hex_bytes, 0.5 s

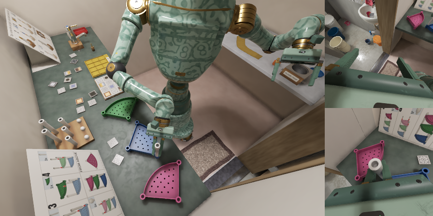R -8 632 194, -15 60 -79, -98 0 18, 16. L 535 415 424, -18 67 -72, -83 29 48, 110. Base. Camera 754, 2 83 56, 100 -3 0

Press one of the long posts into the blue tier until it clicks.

84F8007C5800800800A1D800800800800800800000800800800
